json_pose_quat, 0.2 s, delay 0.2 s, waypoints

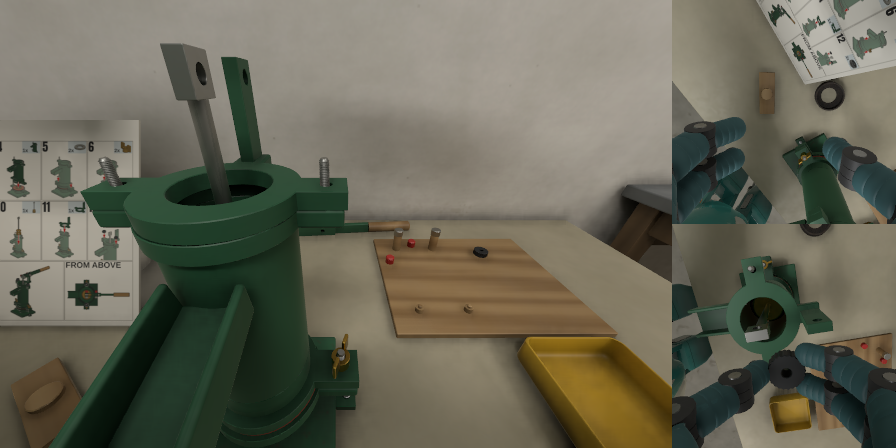R 361 60 386, 2 -1 -100, 99 -11 2, 15, tips 0 -17 144, 12 15 146, -12 15 146. L 395 334 373, 0 0 -100, 82 -57 0, 52, tips 0 35 145, 12 -33 146, -12 -35 146. Base. Head 0 30. Camera 199 0 310, 87 0 -50, 0 -100 0
{"right": {"position": [0.361, 0.060, 0.386], "rotation": [0.008, 0.746, 0.666, 0.004], "gripper": 0.015, "thumb": [0.000, -0.017, 0.144], "index": [0.012, 0.015, 0.146], "middle": [-0.012, 0.015, 0.146]}, "left": {"position": [0.395, 0.334, 0.373], "rotation": [0.001, -0.886, -0.464, 0.000], "gripper": 0.052, "thumb": [0.000, 0.035, 0.145], "index": [0.012, -0.033, 0.146], "middle": [-0.012, -0.035, 0.146]}, "base": [0.000, 0.000, 0.000], "head": [-0.002, 0.525]}

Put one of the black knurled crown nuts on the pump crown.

{"right": {"position": [0.334, 0.128, 0.328], "rotation": [0.011, 0.680, 0.733, 0.005], "gripper": 0.001, "thumb": [0.000, -0.006, 0.141], "index": [0.012, 0.006, 0.143], "middle": [-0.012, 0.007, 0.143]}, "left": {"gripper": 0.053, "index": [0.012, -0.034, 0.146], "middle": [-0.012, -0.034, 0.146]}}
